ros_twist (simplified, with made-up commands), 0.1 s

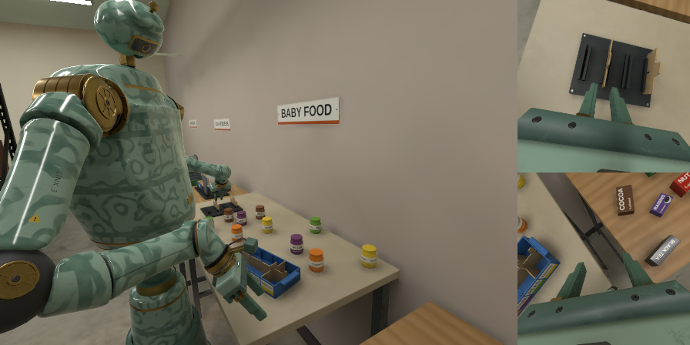R 338 -234 977, 58 2 -82, 2 -100 -1, 64. L 127 627 956, -24 52 -82, 91 41 -1, 22. Base. Camera 346 -719 1388, 2 98 -21, 100 -3 -5

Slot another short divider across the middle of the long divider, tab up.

right_twist: {linear: {x: 0.000, y: 0.000, z: 0.000}, angular: {x: 0.00, y: 0.00, z: 0.00}}
right_gripper: {position: 0.064}
left_twist: {linear: {x: -0.077, y: 0.186, z: -0.008}, angular: {x: 0.03, y: -0.02, z: 0.05}}
left_gripper: {position: 0.022}
cmd_vel: {linear: {x: 0.000, y: 0.000}, angular: {z: 0.00}}
